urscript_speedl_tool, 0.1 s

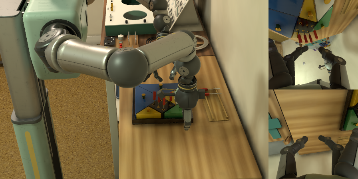R 136 882 1137, 0 100 9, 0 -9 100, 30, tips 0 -25 145, 23 102 130, 0 23 146, -23 103 129. L 86 881 1422, 1 65 -76, 92 -30 -25, 29, tips 0 25 145, 23 -103 129, 0 -22 147, -23 -99 132. Camera 1036, -2 55 84, 100 4 0

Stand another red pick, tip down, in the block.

speedl(in_tool([0.000, 0.000, 0.000, 0.00, 0.00, 0.00]), a=5) # right
rq_move(194) # right
set_thumb([0.000, 0.000, 0.000]) # right
set_index([0.000, 0.000, 0.000]) # right
set_middle([0.000, 0.000, 0.000]) # right
set_ring([0.000, 0.000, 0.000]) # right
speedl(in_tool([0.113, 0.096, -0.036, 0.19, 0.90, 1.11]), a=5) # left
rq_move(196) # left
set_thumb([0.000, 0.000, 0.000]) # left
set_index([0.000, 0.000, 0.000]) # left
set_middle([0.000, 0.000, 0.000]) # left
set_ring([0.000, 0.000, 0.000]) # left
